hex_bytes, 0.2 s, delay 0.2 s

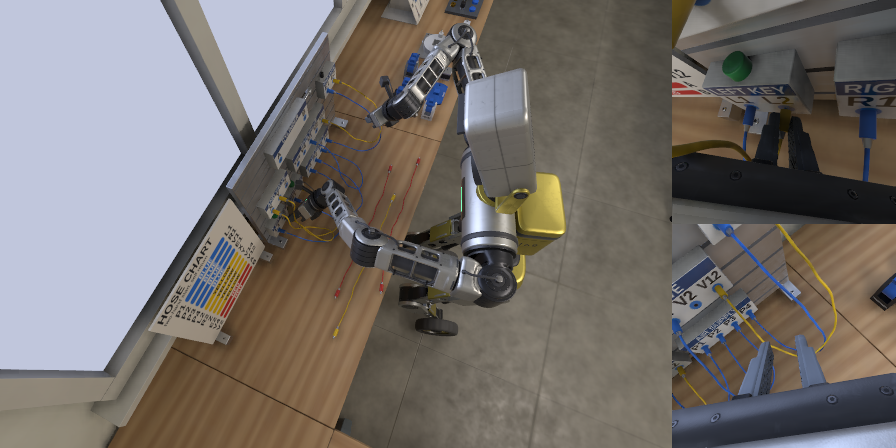R 70 898 790, -40 77 50, 78 0 62, 27. L -223 1078 508, -75 65 -13, 33 53 78, 12. Base. Camera 1155, -5 91 41, 100 6 0

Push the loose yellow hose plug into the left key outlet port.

800800800800800800C237E07FC7EC800800800FFF800800800
